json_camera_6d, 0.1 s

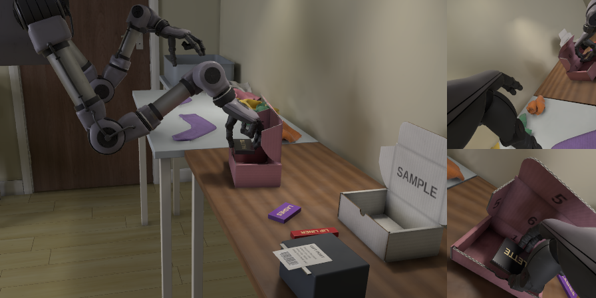R 57 -16 1311, -4 94 33, 100 1 7, 50, tips 14 14 124, 23 79 125, 5 79 126, -12 43 56, -28 40 50. L -131 -334 1688, 36 92 17, -87 26 42, 96, tips 15 12 123, 26 -105 124, 5 -107 125, -11 -40 66, -27 -37 59. Base. Camera 508, 3 -95 -32
{"right": {"position": [0.057, -0.016, 1.311], "rotation": [-0.066, -0.332, 0.941, 0.997, 0.013, 0.074], "gripper": 0.050, "thumb": [0.014, 0.014, 0.124], "index": [0.023, 0.079, 0.125], "middle": [0.005, 0.079, 0.126], "ring": [-0.012, 0.043, 0.056], "little": [-0.028, 0.040, 0.050]}, "left": {"position": [-0.131, -0.334, 1.688], "rotation": [-0.344, 0.297, -0.891, -0.868, 0.262, 0.422], "gripper": 0.096, "thumb": [0.015, 0.012, 0.123], "index": [0.026, -0.105, 0.124], "middle": [0.005, -0.107, 0.125], "ring": [-0.011, -0.040, 0.066], "little": [-0.027, -0.037, 0.059]}, "base": [0.000, 0.000, 0.000]}

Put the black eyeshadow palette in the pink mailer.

{"right": {"position": [0.085, 0.004, 1.323], "rotation": [-0.066, -0.325, 0.944, 0.997, 0.004, 0.071], "gripper": 0.035, "thumb": [0.016, 0.027, 0.122], "index": [0.023, 0.073, 0.125], "middle": [0.005, 0.073, 0.124], "ring": [-0.012, 0.043, 0.056], "little": [-0.028, 0.041, 0.050]}, "left": {"position": [-0.131, -0.334, 1.688], "rotation": [-0.345, 0.296, -0.891, -0.868, 0.261, 0.422], "gripper": 0.096, "thumb": [0.015, 0.012, 0.123], "index": [0.026, -0.105, 0.124], "middle": [0.005, -0.107, 0.126], "ring": [-0.012, -0.040, 0.065], "little": [-0.027, -0.038, 0.059]}, "base": [0.000, 0.000, 0.000]}
